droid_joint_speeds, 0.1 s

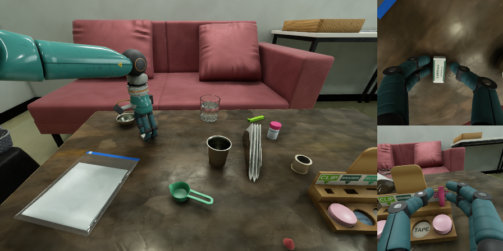R joints 2 42 -8 101 46 29 81, 451 -370 96, 99 16 -1, 16 -99 -3, 20, tips 0 -20 146, 12 18 147, -12 18 146. L joints 74 47 -42 67 -121 80 81, 597 281 17, 0 -1 -100, 59 81 0, 35, tips 0 27 146, 12 -26 147, -12 -26 147. Torso joints 278. Base. Head 14 32. Camera 171 21 340, 83 20 -52, 24 -97 0

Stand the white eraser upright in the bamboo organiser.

[0.00, 0.00, 0.00, 0.00, 0.00, 0.00, 0.00, 0.84, 0.000, 0.000, 0.000, 0.000, 0.000, 0.000, 0.000, 0.000, 0.000, 0.00, 0.00, 0.00, 0.00, 0.00, 0.00, 0.00, 0.80, 0.000, 0.000, 0.000, 0.000, 0.000, 0.000, 0.000, 0.000, 0.000, 0.000, 0.000, 0.000, 0.00, 0.00, 0.00]
